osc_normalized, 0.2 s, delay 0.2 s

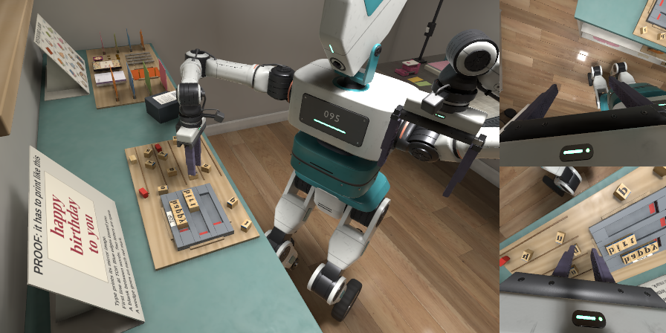R 375 -328 79, 1 0 -100, 89 46 1, 41. L 280 265 335, 0 0 -100, 0 -100 0, 128. Base. Camera 928 330 779, -61 -48 -63, -64 76 5

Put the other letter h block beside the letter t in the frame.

[-0.212, -0.214, 0.005, 0.000, -0.006, 0.519, 0.36, 0.000, 0.000, 0.000, 0.000, 0.000, 0.000, -1.00, 0.000, 0.000, 0.000]
